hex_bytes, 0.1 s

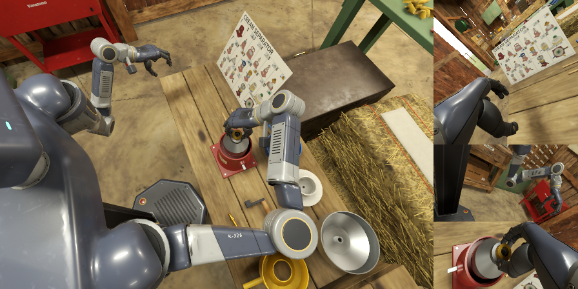R 69 636 314, 1 100 -1, -94 1 33, 29, tips 15 25 124, 24 69 125, 6 69 125, -10 40 60, -21 40 54. L -246 646 643, 21 96 16, -77 26 -59, 60, tips 15 -9 124, 23 -84 126, 7 -84 125, -10 -40 66, -21 -39 59. Base. Camera 864, -1 92 40, 100 1 0

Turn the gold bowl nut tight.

8008008007FC7FBA95DA48008008008008008008008008008008008008008008008008008008008008005EB800800800800800800800800800800800800800800800800800800
